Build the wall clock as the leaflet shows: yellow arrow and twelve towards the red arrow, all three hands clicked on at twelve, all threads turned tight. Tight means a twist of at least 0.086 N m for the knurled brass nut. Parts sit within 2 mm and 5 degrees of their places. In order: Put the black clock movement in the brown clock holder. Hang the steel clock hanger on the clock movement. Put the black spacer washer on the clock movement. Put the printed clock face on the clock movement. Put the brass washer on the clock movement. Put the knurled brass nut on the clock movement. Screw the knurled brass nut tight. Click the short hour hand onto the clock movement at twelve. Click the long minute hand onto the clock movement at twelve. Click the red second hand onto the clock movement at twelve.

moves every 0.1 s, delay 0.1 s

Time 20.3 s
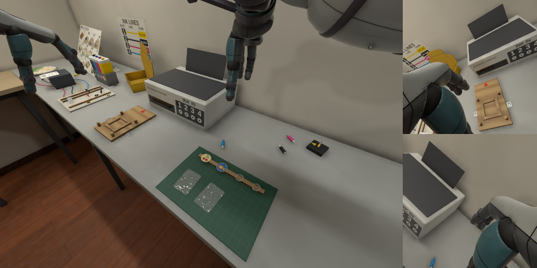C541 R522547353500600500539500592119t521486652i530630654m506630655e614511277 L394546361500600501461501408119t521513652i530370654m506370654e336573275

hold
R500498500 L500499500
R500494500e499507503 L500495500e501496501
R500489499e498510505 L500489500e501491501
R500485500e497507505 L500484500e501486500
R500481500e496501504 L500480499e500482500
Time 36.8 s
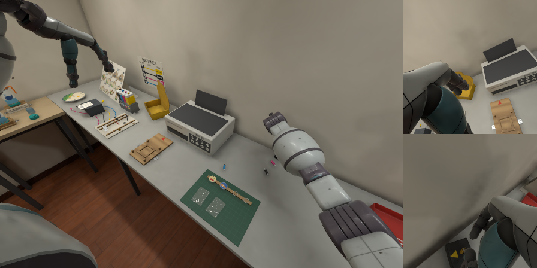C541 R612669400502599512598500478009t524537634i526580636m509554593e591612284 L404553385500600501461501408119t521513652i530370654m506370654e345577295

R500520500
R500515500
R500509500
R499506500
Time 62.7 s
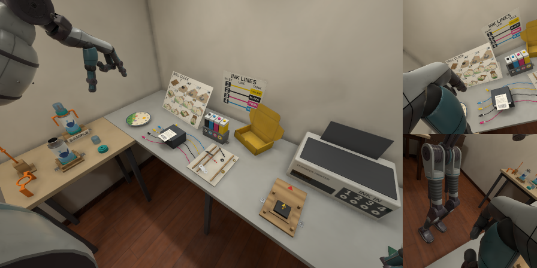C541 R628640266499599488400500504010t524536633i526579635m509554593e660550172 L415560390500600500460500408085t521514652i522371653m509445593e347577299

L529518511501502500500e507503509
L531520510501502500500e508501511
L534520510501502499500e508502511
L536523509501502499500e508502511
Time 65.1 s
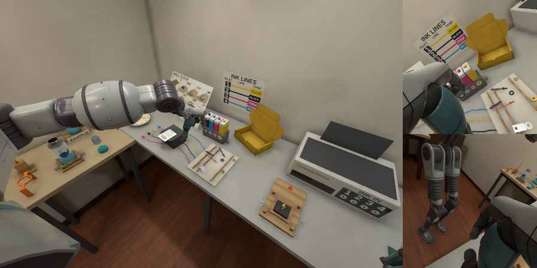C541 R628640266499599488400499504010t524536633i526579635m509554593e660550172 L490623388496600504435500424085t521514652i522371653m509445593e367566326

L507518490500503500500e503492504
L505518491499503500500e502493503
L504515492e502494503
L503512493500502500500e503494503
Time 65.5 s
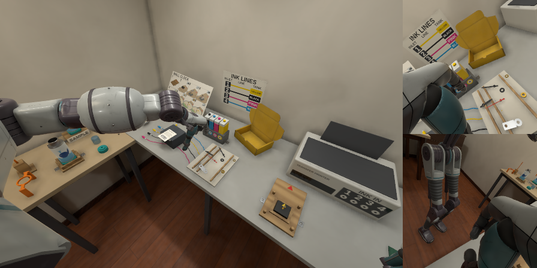C541 R628640266499599488400500504010t524536633i526579635m509554593e660550172 L492630385496600503432499427085t521514652i522371653m509445593e368564327

L502512493e503495503
L501509495500501501500e501496502
L501505497e501497502
L500505497499501500500
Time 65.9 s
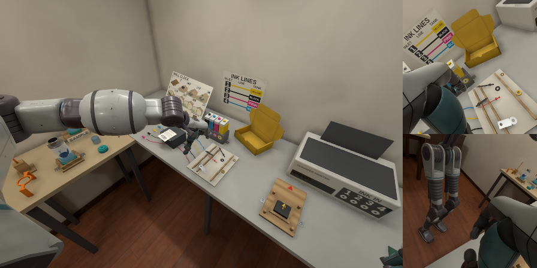C541 R628640266499599488400500504010t524536633i526579635m509554593e660550172 L493634383495600503431499428085t521514652i522371653m509445593e368562328

L500502499
L500500500
hold
hold
hold
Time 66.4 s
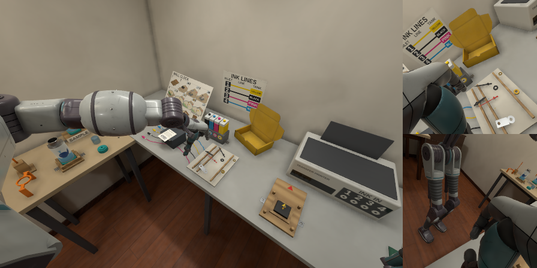C541 R628640266499599488400500504010t524536633i526579635m509554593e660550172 L493635382495600503430499428085t521514652i522371653m509445593e368561328

L502513500t500497501i499509502
L504527501t500494502i500512502
L505542501t500491501i500514501
L505547502t500490501i500511500e512517505
L504547501t500490500i500510500
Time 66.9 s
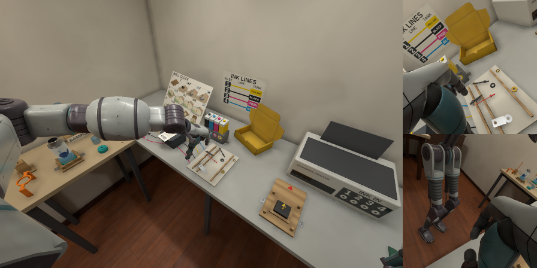C541 R628640266499599488400500504010t524536633i526579635m509554593e660550172 L494644383495600502431498428073t522508654i522384655m509445593e371565329

L503539501t500490500i500510498
L502525499t499490500i500510492
Lt500491499i502510486
Lt500491496i503509484
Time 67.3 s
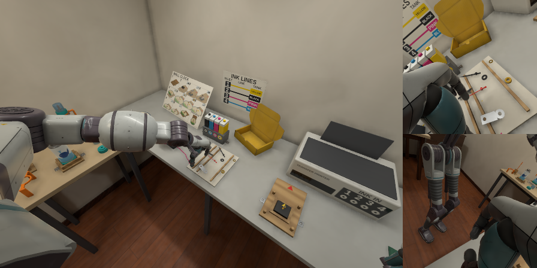C541 R628640266499599488400500504010t524536633i526579635m509554593e660550172 L496660383495600502430498428052t521494654i522399652m509445593e374572331

L499500500500500501500t501491490i502508489
Lt502490484i501509495
Lt502491484i501509499
Lt501491490i501505500
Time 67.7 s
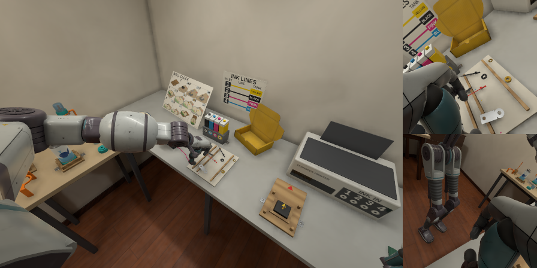C541 R628640266499599488400500504010t524536633i526579635m509554593e660550172 L496660383494600503430498428032t523481644i525411635m509445593e375572331

Lt500491496i500504500
Lt500491499i500502500
hold
Lt500498500i500501500
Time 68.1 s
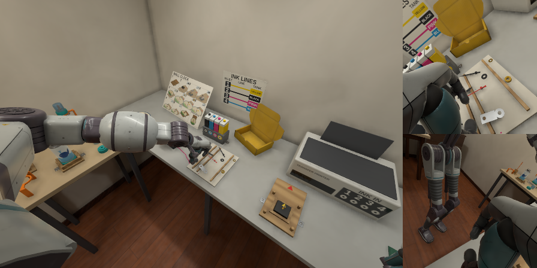C541 R628640266499599488400500504010t524536633i526579635m509554593e660550172 L496660383494600503430498428018t524470634i526417635m509445593e375572331

Lt500499500
Lt500502499i500501499
Lt501498499i501504499m500500498
L501503499t500498500i500499500m499500500
L504512498t500498500i500501500m500500499
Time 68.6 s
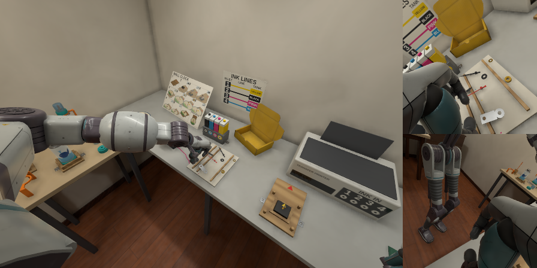C541 R628640266499599488400500504010t524536633i526579635m509554593e660550172 L496660383494600503430498428014t524467633i526419635m509445592e375572331

L506521496501500499500i500498500m500500501
L507525495i500499500
L507525496
L507524496501501500500e509511502
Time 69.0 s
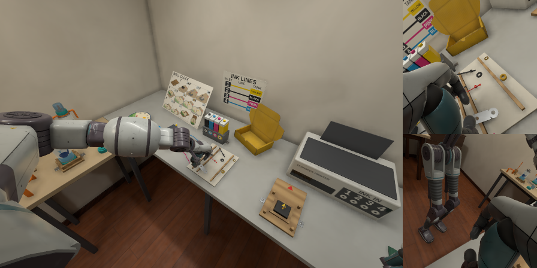C541 R628640266499599488400500504010t524536633i526579635m509554593e660550172 L498667382495600503430499428012t524465633i526419635m508446592e377576331

L506523496e508510502
L502519498e505508500
L499516500e502507499
L499508501
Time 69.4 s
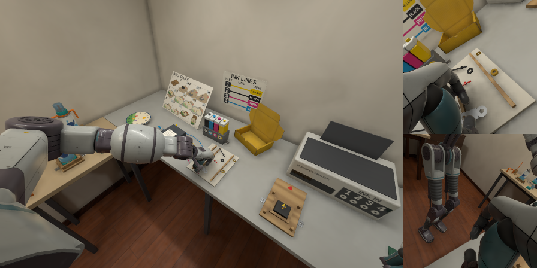C541 R628641266499599488400500504010t524536633i526579635m509554593e660550172 L500678381495600504430499429013t524465633i526418635m508445593e380581332

L499505500
hold
L500501501
Lt500501501
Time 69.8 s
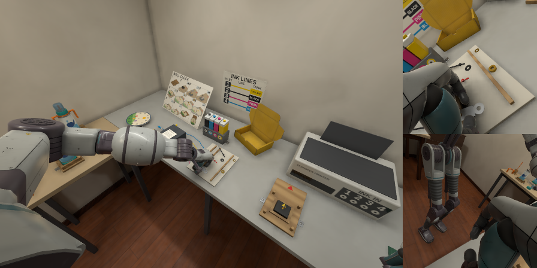C541 R628640267499599488400500504010t524536633i526579635m509554593e660550172 L500679381495600504430499429012t524465633i526418635m508445593e380582332

hold
Lt500498501i500502501
L499501500t500495500i500504501
Li500504501
Li500505500
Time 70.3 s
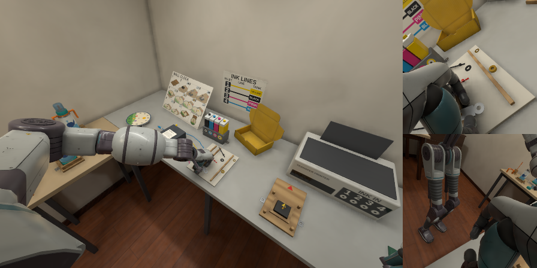C541 R628640266499599488400500504010t524536633i526579635m509554593e660550172 L500679381495600504430499429010t525463634i526420635m508445593e380582332

Li501505500
Lt499503500i500501500
Lt500501499i501502499m500500498
Lt500499499m500501496
